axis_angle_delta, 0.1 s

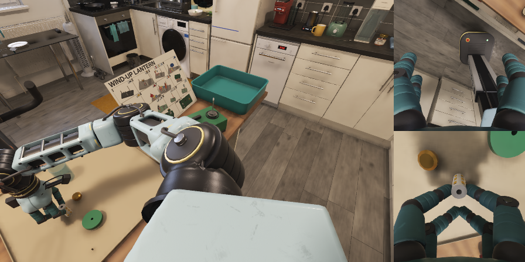R 523 -265 52, 0 1 -100, -63 78 1, 13, tips 19 -15 130, 19 15 130, -19 5 130, -19 -6 130. L 329 227 344, 0 0 -100, 0 -100 0, 112, tips 19 66 131, 19 -66 131, -19 -66 131, -19 66 131. Base. Head -83 44. Camera 64 -82 623, 9 -71 -69, -99 -12 0

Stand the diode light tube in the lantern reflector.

right position: -0.1 -0.1 1.7; gripper: 0.0; thumb: 0.0 1.0 -0.4; index: 0.0 -1.4 -0.6; middle: 0.0 -1.4 -0.7; ring: 0.0 1.4 -0.7
left position: 0.0 0.0 0.0
base: 0.0 0.0 0.0
head: 0.1 0.0
